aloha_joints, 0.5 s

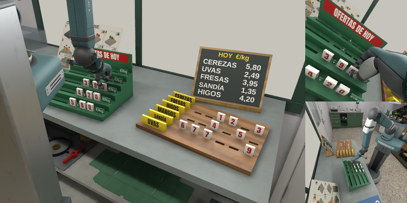R joints 17 54 128 -49 13, 518 -117 107, 22 8 -97, 87 -46 16, 8, tips 15 31 124, 15 63 126, 7 44 70. Torso joints 844. Base. Camera -441 -326 567, 87 -1 -49, 0 -100 2
[0.298, 0.948, 2.231, -0.855, 0.232, 0.08, 0.015, 0.031, 0.124, 0.015, 0.063, 0.126, 0.007, 0.044, 0.070, 0.844, 0.000, 0.000, 0.000]

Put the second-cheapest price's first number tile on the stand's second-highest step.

[0.422, 0.853, 2.256, -0.748, 0.143, 0.11, 0.015, 0.029, 0.124, 0.015, 0.065, 0.125, 0.006, 0.044, 0.073, 0.844, 0.000, 0.000, 0.000]
